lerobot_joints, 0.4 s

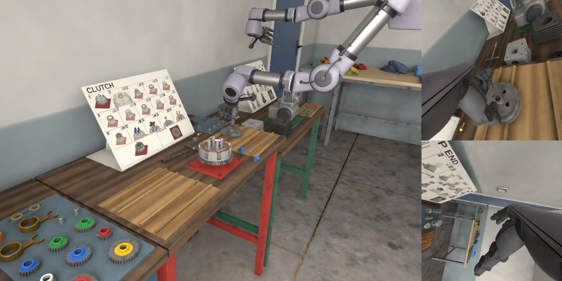R joints 71 -4 17 104 97 -152, 643 -365 338, -59 -67 -45, 68 -71 16, 96, tips 15 -12 123, 26 105 124, 5 106 125, -16 106 122, -40 102 103. L joints 24 6 67 37 -70 -60, 567 239 46, 0 0 -100, -62 78 0, 18, tips 15 -23 109, 23 -69 110, 5 -44 74, -11 -40 66, -27 -37 59. Torso joints 599. Base. Camera 8 1292 492, 49 -78 -40, -84 -54 2
{"right_j1.pos": 71.5, "right_j2.pos": -3.9, "right_j3.pos": 16.9, "right_j4.pos": 104.0, "right_j5.pos": 96.6, "right_j6.pos": -152.1, "right_grip.pos": 100, "right_thumb_x.pos": 15.0, "right_thumb_y.pos": -12.1, "right_thumb_z.pos": 123.1, "right_index_x.pos": 25.9, "right_index_y.pos": 105.4, "right_index_z.pos": 124.4, "right_middle_x.pos": 5.0, "right_middle_y.pos": 106.3, "right_middle_z.pos": 125.3, "right_ring_x.pos": -16.1, "right_ring_y.pos": 106.2, "right_ring_z.pos": 121.7, "right_little_x.pos": -39.7, "right_little_y.pos": 102.0, "right_little_z.pos": 103.2, "left_j1.pos": 23.8, "left_j2.pos": 6.1, "left_j3.pos": 66.6, "left_j4.pos": 36.6, "left_j5.pos": -69.5, "left_j6.pos": -59.6, "left_grip.pos": 19, "left_thumb_x.pos": 15.3, "left_thumb_y.pos": -23.5, "left_thumb_z.pos": 108.8, "left_index_x.pos": 22.9, "left_index_y.pos": -69.3, "left_index_z.pos": 110.2, "left_middle_x.pos": 5.0, "left_middle_y.pos": -43.7, "left_middle_z.pos": 74.3, "left_ring_x.pos": -11.3, "left_ring_y.pos": -40.1, "left_ring_z.pos": 65.9, "left_little_x.pos": -27.0, "left_little_y.pos": -37.5, "left_little_z.pos": 59.2, "t1.pos": 598.9, "forward.pos": 0.0, "left.pos": 0.0, "turn_left.pos": 0.0}

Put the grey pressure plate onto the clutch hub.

{"right_j1.pos": 71.5, "right_j2.pos": -3.9, "right_j3.pos": 16.8, "right_j4.pos": 104.0, "right_j5.pos": 96.6, "right_j6.pos": -152.0, "right_grip.pos": 100, "right_thumb_x.pos": 15.0, "right_thumb_y.pos": -12.0, "right_thumb_z.pos": 123.1, "right_index_x.pos": 25.9, "right_index_y.pos": 105.4, "right_index_z.pos": 124.4, "right_middle_x.pos": 5.0, "right_middle_y.pos": 106.3, "right_middle_z.pos": 125.3, "right_ring_x.pos": -16.1, "right_ring_y.pos": 106.2, "right_ring_z.pos": 121.8, "right_little_x.pos": -39.7, "right_little_y.pos": 102.0, "right_little_z.pos": 103.2, "left_j1.pos": 24.6, "left_j2.pos": 5.9, "left_j3.pos": 62.3, "left_j4.pos": 37.3, "left_j5.pos": -66.7, "left_j6.pos": -61.9, "left_grip.pos": 19, "left_thumb_x.pos": 15.3, "left_thumb_y.pos": -23.3, "left_thumb_z.pos": 108.8, "left_index_x.pos": 22.4, "left_index_y.pos": -69.4, "left_index_z.pos": 110.1, "left_middle_x.pos": 5.0, "left_middle_y.pos": -43.7, "left_middle_z.pos": 74.4, "left_ring_x.pos": -11.4, "left_ring_y.pos": -40.1, "left_ring_z.pos": 65.9, "left_little_x.pos": -27.4, "left_little_y.pos": -37.3, "left_little_z.pos": 58.5, "t1.pos": 598.9, "forward.pos": 0.1, "left.pos": 0.1, "turn_left.pos": 0.0}
